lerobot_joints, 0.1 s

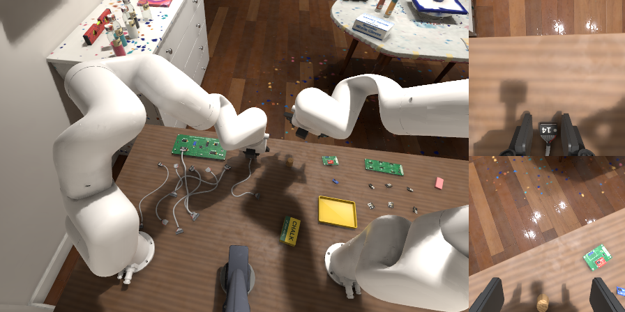R joints 59 -15 -36 147 -57 39 95, 470 -223 160, 44 -24 -87, -49 -87 0, 89. L joints 40 24 4 125 -28 23 62, 446 -33 36, 25 -3 -97, -12 -99 0, 32. Camera -89 4 796, 56 3 -83, 6 -100 0
{"right_j1.pos": 58.6, "right_j2.pos": -15.0, "right_j3.pos": -36.2, "right_j4.pos": 147.2, "right_j5.pos": -56.7, "right_j6.pos": 38.9, "right_j7.pos": 94.8, "right_grip.pos": 99, "left_j1.pos": 40.5, "left_j2.pos": 23.5, "left_j3.pos": 3.7, "left_j4.pos": 124.6, "left_j5.pos": -27.9, "left_j6.pos": 22.5, "left_j7.pos": 61.8, "left_grip.pos": 36}

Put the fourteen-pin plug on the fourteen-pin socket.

{"right_j1.pos": 58.6, "right_j2.pos": -15.0, "right_j3.pos": -36.2, "right_j4.pos": 147.2, "right_j5.pos": -56.7, "right_j6.pos": 38.8, "right_j7.pos": 94.8, "right_grip.pos": 99, "left_j1.pos": 40.7, "left_j2.pos": 24.0, "left_j3.pos": 3.5, "left_j4.pos": 124.5, "left_j5.pos": -28.3, "left_j6.pos": 22.0, "left_j7.pos": 62.2, "left_grip.pos": 36}
